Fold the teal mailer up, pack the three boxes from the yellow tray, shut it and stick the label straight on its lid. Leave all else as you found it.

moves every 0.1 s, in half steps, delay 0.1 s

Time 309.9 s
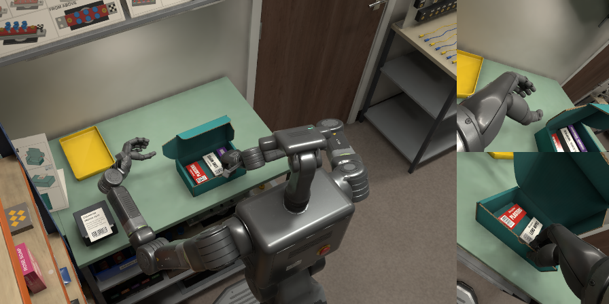C551 R509859513499600502438498579000t516541624i522553626m503552624r487549622l472550609e599812523 L434837525580534550552504415045t515483624i521423625m504424625r487423621l473420610e451840416

hold
R503500498
R503506498
R503508498
Rt504540476
hold
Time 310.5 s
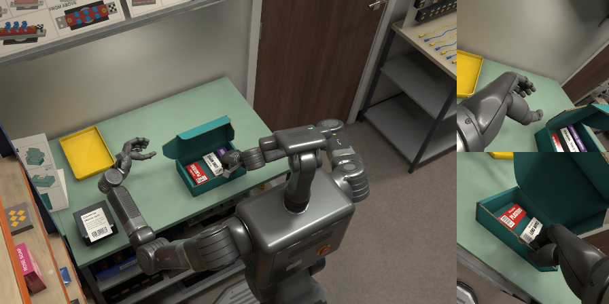C551 R509859513498600502438497579000t516541624i522553626m503551624r487549622l472550609e599812523 L434837524580534550552504415045t515483624i521423625m504424625r487423621l473420610e451840416

L503498501
hold
L506496501
R502510499 L532496517503502501500
R502514499 L564496533504506502500
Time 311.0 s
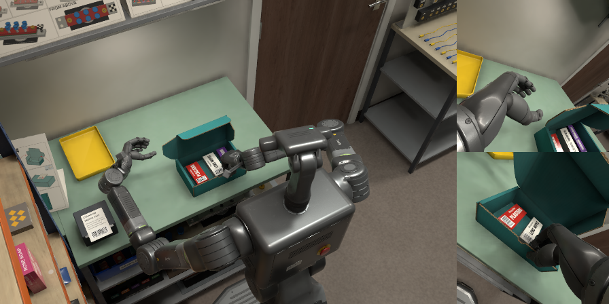C551 R509859513498600502438497579000t516541624i522553626m503551624r487549622l472550609e599812523 L436837525580534550552504415045t515483624i521423625m504424625r487423621l473420610e451840417

R503516498 L572500516
L557500482
R503516498 L545502459
R503518498t503541475i497473485m502492496 L550502459
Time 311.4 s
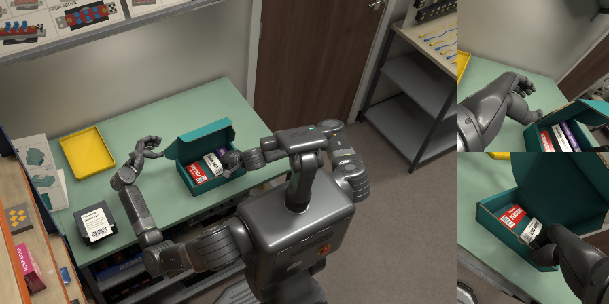C551 R509859513498600502438497579000t516541624i521553626m503551623r487549622l472550609e599813522 L447837524580535548550506413044t514482624i521423625m504424625r487423621l473420610e456844413

L555502472
Rt506542474i497475487r501494497 L562502486t501504501m500499500r500499500
L562500501
L556500514t501503501i500502500m500502500r500502500
